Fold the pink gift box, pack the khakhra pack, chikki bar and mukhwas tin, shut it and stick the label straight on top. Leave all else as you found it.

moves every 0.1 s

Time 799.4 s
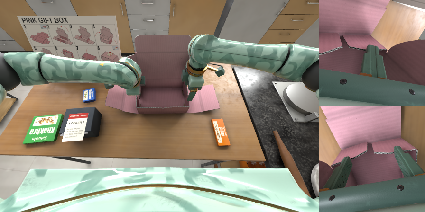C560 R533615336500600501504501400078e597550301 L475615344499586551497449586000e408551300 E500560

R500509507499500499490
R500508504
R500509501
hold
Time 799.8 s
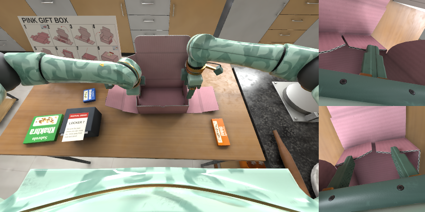C560 R533616338500600500504500400068e595551302 L475616344499586551497449586000e408551300 E500560

hold
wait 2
L500495499
L499486498497499500514
L497483497491500500500
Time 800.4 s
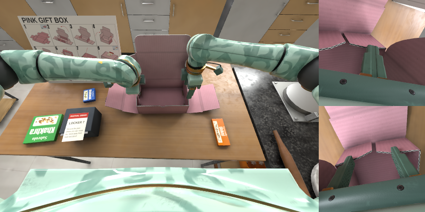C560 R533616338500600501504501400068e595551302 L475612344498587550496450587000e407549300 E500560

L494484493483502501500
L484479491477511503500
L473475490476521505500
L464476493481530506500
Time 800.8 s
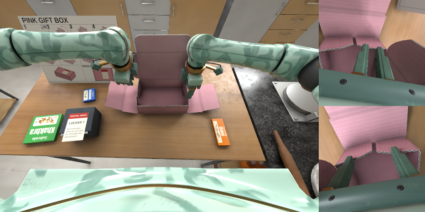C560 R533616338500600501504501400068e595551302 L468603340500598522513478597014e402540299 E500560

L459480496488537505496
L460490500494540502500
L462500502497541499500
L465509504499540497500
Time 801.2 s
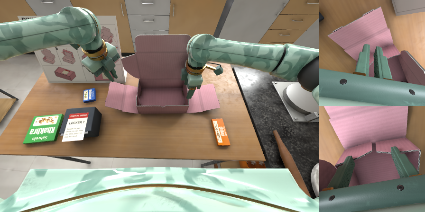C560 R533616338500600501504501400068e595551302 L451598338506599509566490574010e390540290 E500560

L468515505501540494500
L470517506502540492500
L471517505503539493500
L476514504503532494500
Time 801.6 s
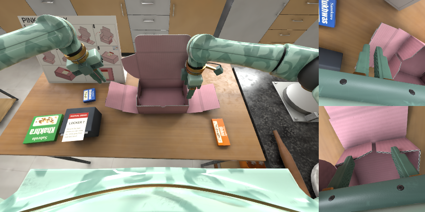C560 R533616338500600501504501400068e596551302 L437605340520598504595480523010e383548281 E500560

L483510503502522496500
L491506503501512498500
hold
hold
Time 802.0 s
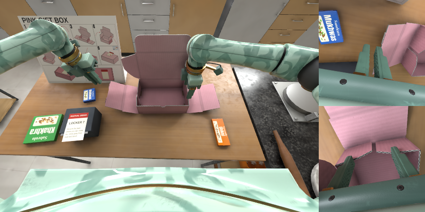C560 R533616338500600501504501400068e595551302 L432608341525597501597475502010e381550279 E500560

hold
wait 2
L501501502
hold
hold
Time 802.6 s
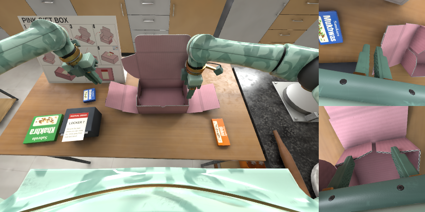C560 R533616338500600501504501400068e595551302 L432608341524597501597476503010e382550279 E500560

hold
L500512500500500498500
L500525499500500496500
L501530499500500495500
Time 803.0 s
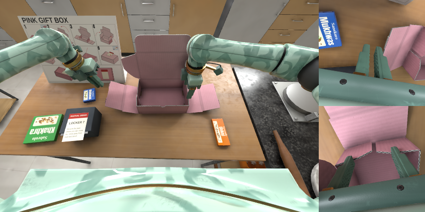C560 R533616338500600501504501400068e595551302 L432613341527596501596473503010e382553278 E500560

L503528500500500495500
L506520501500499496500
L509510501500499496504
L513499501500500495500
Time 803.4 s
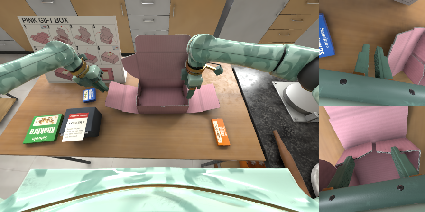C560 R533616338500600501504501400068e595551302 L436622341535594501594465503014e383558278 E500560

L516490501500500493512e500497502
L519482501500500492500
L522477501500500492512
L527475501500500492500
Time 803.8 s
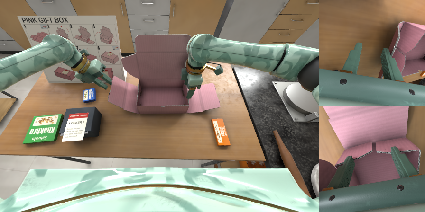C560 R533616338500600501504501400068e596551302 L444613341545589502589454503036e383556278 E500560

L533476501501500493512
L538479502504498498500
L541483502508496503512
L542490501513494508500
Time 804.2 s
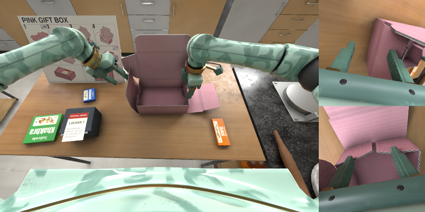C560 R533616338500600501504501400068e596551302 L461605342545589512589455503060e386555283 E500560

L540496501517492512508
L535504501518492512500
L530511501518493511500
L523516501516495509500
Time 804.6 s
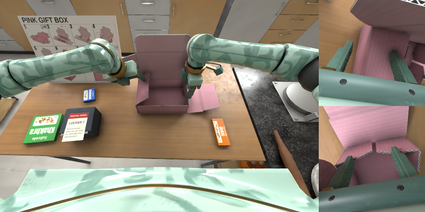C560 R533616338500600501504501400068e596551302 L476607342526588540596471503067e395556290 E500560

L517520501512497508500
L511523501508498509500
L507525500505499510497
L502526500502500511500
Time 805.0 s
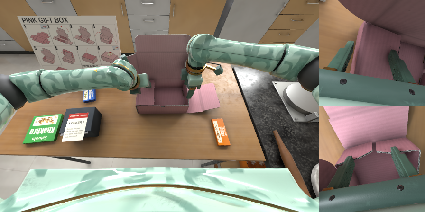C560 R533616338500600501504501400068e596551302 L480615342514585550598482503064e404563294 E500560

L498525500500500510489
L495523500499500508500
L493521500499500508486
L492515501500500507500
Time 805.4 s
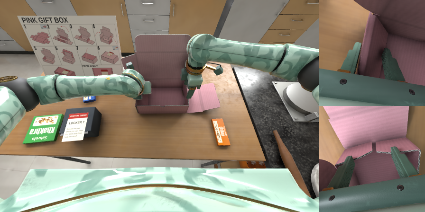C560 R533616338500600501504501400068e595551302 L478626342502586550600496503040e409566295 E500560

L493509501500500505484
L493504501
L494502501499500501490
L493502501499500501490
